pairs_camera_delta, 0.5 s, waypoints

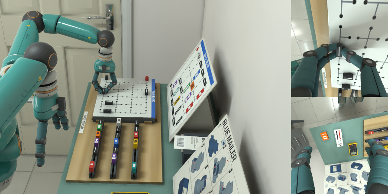R -239 113 1014, -2 85 52, 16 -51 84, 126, tips 0 -75 146, 12 74 147, -12 74 147. L -180 -33 1729, -8 86 50, 100 8 2, 7, tips 0 12 144, 12 -13 146, -12 -13 146. Base. Camera 931, 2 -85 -52

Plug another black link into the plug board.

R: position x=+0 y=+0 z=+0 | L: position x=+0 y=-16 z=-10 rotation rx=+0.0 ry=+0.0 rz=+0.0 grip=+9 thumb thumb_x=+0 thumb_y=+5 thumb_z=+1 index index_x=+0 index_y=-5 index_z=+1 middle middle_x=+0 middle_y=-5 middle_z=+1 | base forward=+0 left=+0 turn_left=+0.0
